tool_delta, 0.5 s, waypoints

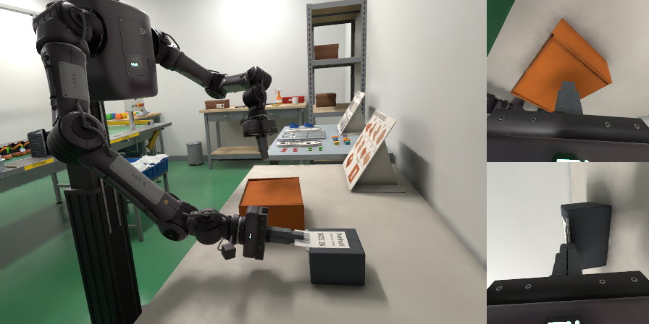R 100 344 665, 98 13 -15, -13 99 2, 0. L 55 240 1060, 9 93 -35, 88 9 47, 0. Base. Camera 1224, -2 23 97, 100 7 0

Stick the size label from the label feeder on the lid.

R500457465499500500499 L499500500500500500501 B500500500
